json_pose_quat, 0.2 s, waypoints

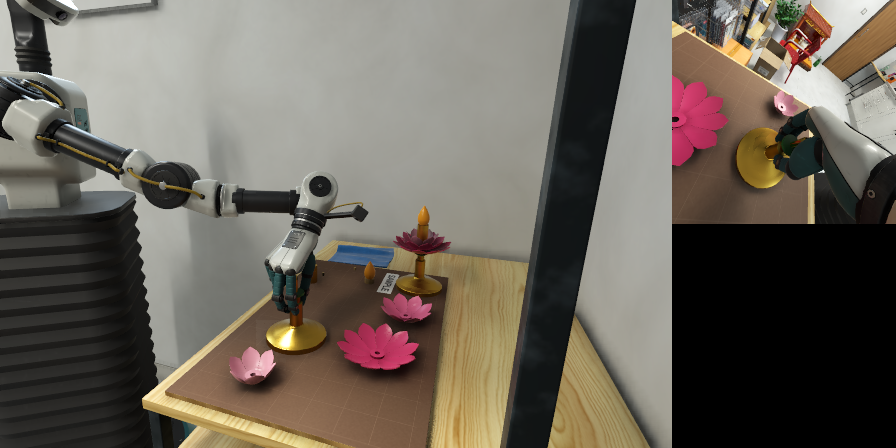R 526 -464 80, 0 0 -100, -72 -69 0, 18, tips 13 30 124, 24 62 125, 6 63 125, -10 43 56, -22 42 51. Base. Camera 414 -1097 407, 27 93 -26, 96 -28 1
{"arm": {"position": [0.526, -0.464, 0.080], "rotation": [0.001, -0.920, 0.392, -0.001], "gripper": 0.018, "thumb": [0.013, 0.030, 0.124], "index": [0.024, 0.062, 0.125], "middle": [0.006, 0.063, 0.125], "ring": [-0.010, 0.043, 0.056], "little": [-0.022, 0.042, 0.051]}, "base": [0.000, 0.000, 0.000]}

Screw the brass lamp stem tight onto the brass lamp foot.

{"arm": {"position": [0.526, -0.463, 0.080], "rotation": [0.002, -0.913, 0.408, -0.001], "gripper": 0.002, "thumb": [0.019, 0.040, 0.122], "index": [0.023, 0.057, 0.123], "middle": [0.006, 0.058, 0.123], "ring": [-0.010, 0.044, 0.055], "little": [-0.021, 0.042, 0.051]}}
